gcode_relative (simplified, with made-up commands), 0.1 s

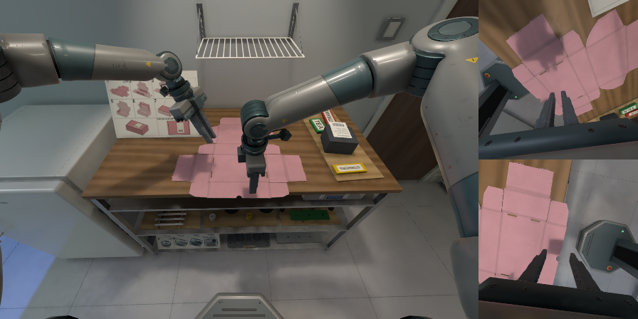R 505 -41 95, 5 -1 -100, -100 -7 -5, 58. L 651 106 165, -9 -39 -92, 92 -38 7, 16. Base. Head 0 47. Camera 136 1 604, 68 0 -73, 0 -100 0

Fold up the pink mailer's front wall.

T1 G91 G1 X1.1 Y0.4 Z-5.0
T2 G91 G1 X3.7 Y-16.0 Z-20.1 A-1.1 B1.3 C4.4 S15.7
